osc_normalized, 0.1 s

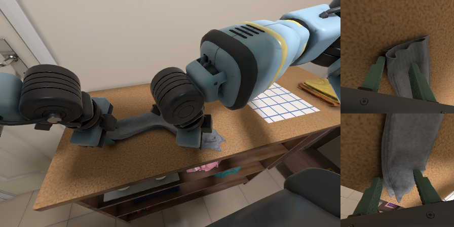R 406 -178 881, 12 -43 -89, 82 -47 34, 53. L 502 68 876, 31 -12 -94, 88 -35 33, 41. Base. Head -19 45. Camera 227 -26 1192, 67 -23 -70, -32 -95 0

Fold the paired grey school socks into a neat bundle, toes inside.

[0.000, 0.000, 0.000, 0.000, 0.000, 0.000, -0.09, 0.000, 0.000, 0.000, 0.000, 0.000, 0.000, 0.26, 0.000, 0.000, 0.000, 0.000, 0.000]
